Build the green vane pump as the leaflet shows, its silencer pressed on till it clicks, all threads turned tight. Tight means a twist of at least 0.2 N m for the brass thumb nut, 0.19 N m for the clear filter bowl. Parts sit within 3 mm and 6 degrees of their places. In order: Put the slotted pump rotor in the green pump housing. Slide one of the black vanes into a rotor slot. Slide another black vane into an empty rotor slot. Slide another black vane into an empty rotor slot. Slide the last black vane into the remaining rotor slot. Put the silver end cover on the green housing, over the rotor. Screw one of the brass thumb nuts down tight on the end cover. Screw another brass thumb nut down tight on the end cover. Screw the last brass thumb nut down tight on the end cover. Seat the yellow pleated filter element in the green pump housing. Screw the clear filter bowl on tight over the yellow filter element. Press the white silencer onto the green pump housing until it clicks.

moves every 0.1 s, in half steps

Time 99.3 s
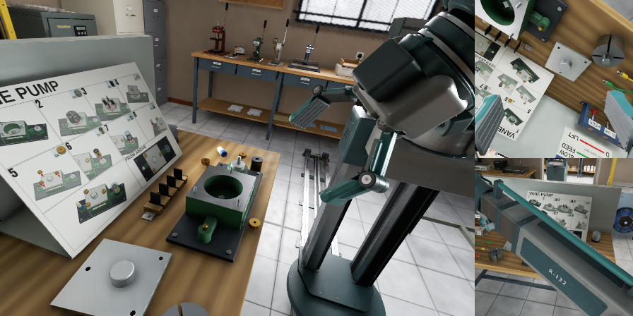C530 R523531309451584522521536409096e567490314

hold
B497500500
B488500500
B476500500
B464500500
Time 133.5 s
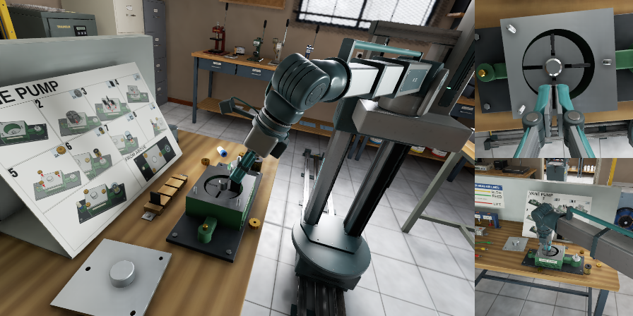C530 R508572357466594511531500595003e545520368

R500542500
R500542500
R500536500
R502524500
R502514500
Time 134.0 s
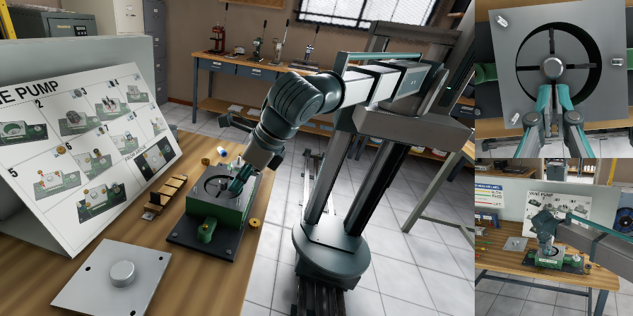C530 R508579357467594511531500595003e545526368

hold
R500502500
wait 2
R500500500500500500510
R500500500500500500509
hold
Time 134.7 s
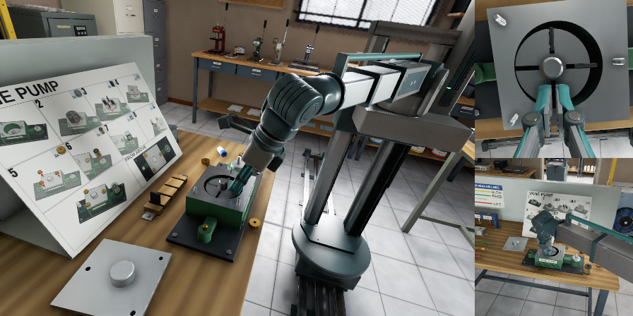C530 R508580357467594511531500595007e545526368

hold
hold
hold
R494486499
R486458498
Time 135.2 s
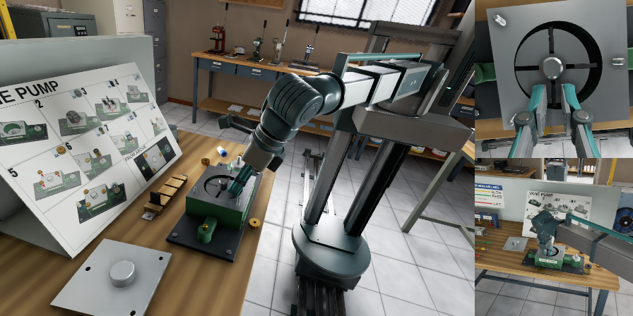C530 R508580357467594511531500595015e545526368

R458436498500498500505
R418428496
R378448494500496500500
R350486492500496500500
R339522493500494502500
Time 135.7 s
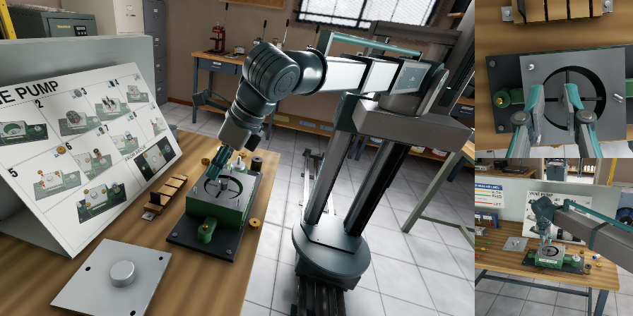C530 R492569356467594510530500596020e530517366

R339550493500494502500
R355560493
R379562497500496500500
R416548496
R452530499
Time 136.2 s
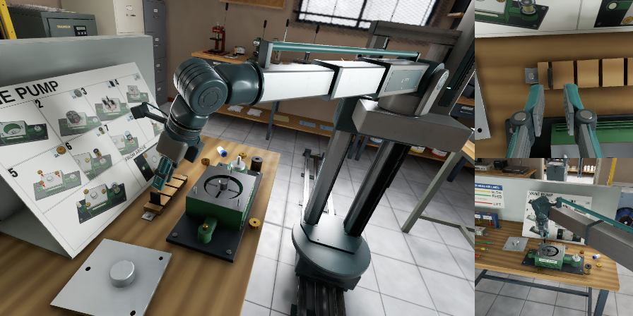C530 R466579355467594509527500596020e505526364

hold
hold
hold
hold
R500510500
R500522500
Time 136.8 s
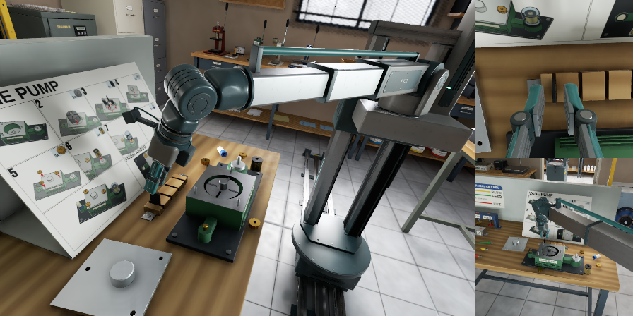C530 R463582354467594509526500596020e502528364

R500532500
R500534500
R500526500
hold
hold
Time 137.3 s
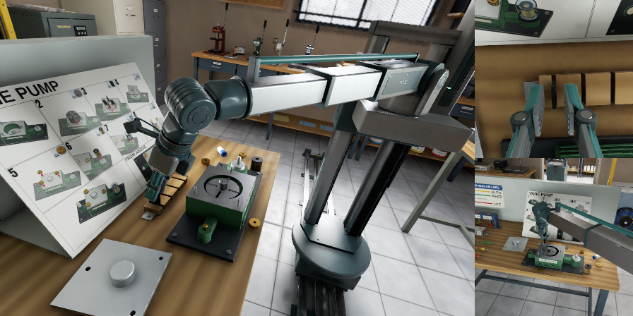C530 R463587354467594509526500596020e502532364

R500502500500500500480
R500500500
hold
hold
hold
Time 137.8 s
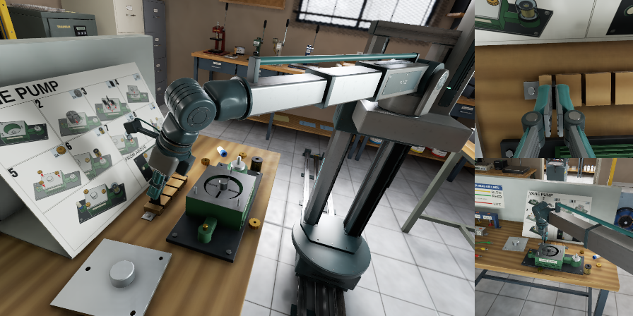C530 R463587354467594509526500596003e502533364

hold
hold
hold
R500474500
R500448500500498500500
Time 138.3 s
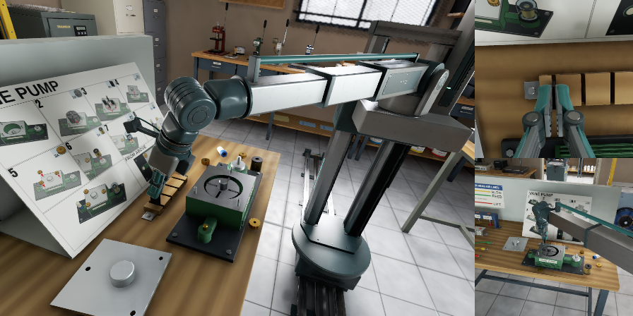C530 R463585354467594509526500596003e502532364

R506424499500488498500
R518414499501474494500
R538410500501442490500
R561412499502410486500
R581426498500384486500
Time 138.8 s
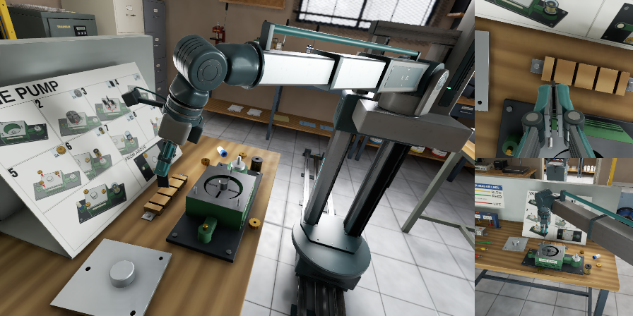C530 R468571354469595502503499600003e506518367

R595444498500372488500
R606466497497366493500
R611484498494366499500
R613502498489370506500
R607518497486380510500
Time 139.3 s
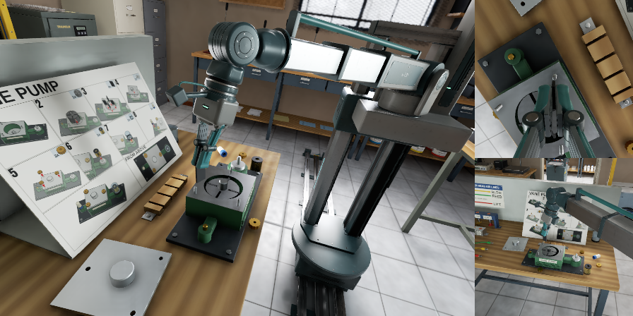C530 R489564354483596476421501561003e518511380

R583532498489410508500
R555538498493442507500
R527530498495470503500
hold
hold
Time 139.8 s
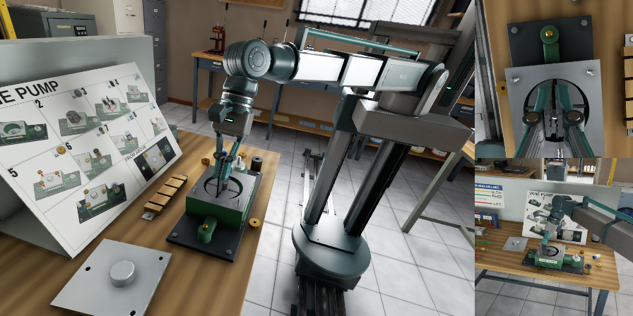C530 R498569354489594467405500531003e525517386

hold
hold
R500510502
R500520502502500500500
R500534502
R500544502
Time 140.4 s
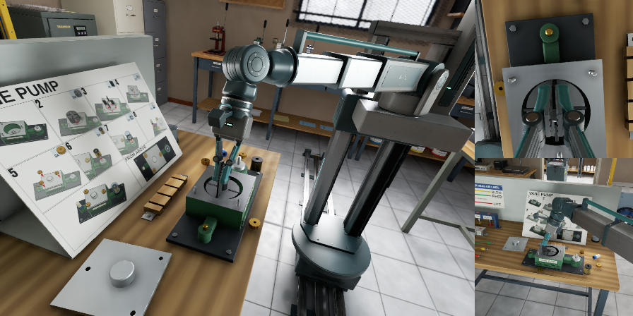C530 R498572354489594467405500531003e525519386

R500552502
R500550500
R500534500
R500520500
hold
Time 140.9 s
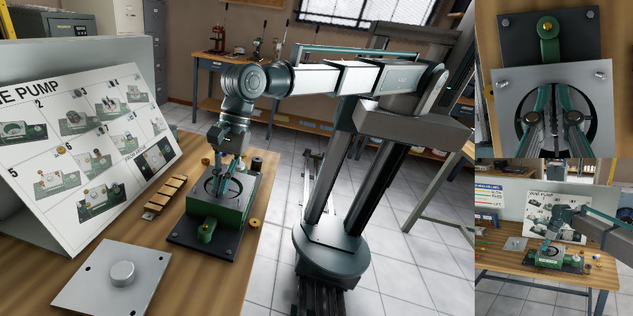C530 R498580354489594467405500531003e525526386

hold
hold
hold
R500500500500500500510
R500500500500500500509
hold
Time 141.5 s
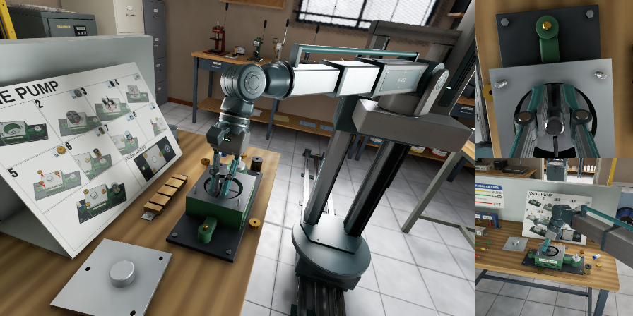C530 R498580354489594467405500531014e525526386

hold
R497490495
R491470491
R474466472500496500500
R448482444498490500500
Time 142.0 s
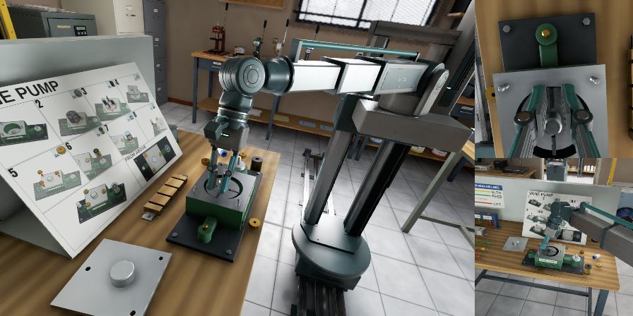C530 R497577353489594467405500530015e524524385

R423508416498484500500
R406526397496482499500
R399534390496482499540
R399536390496482501540
R399536390496480501540
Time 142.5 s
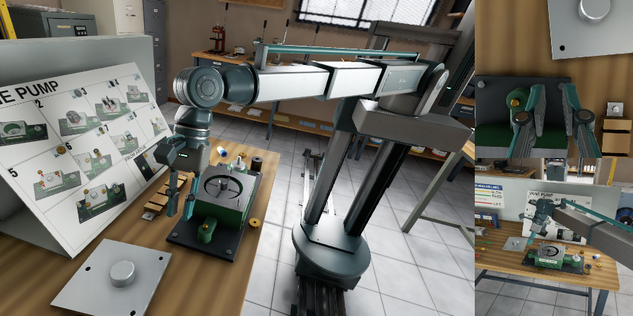C530 R479581332494593464402501518022e505527369

R398536392496480501540
R407532402496482501500
R423528416498486502500
R446520440498490502500
R469512465
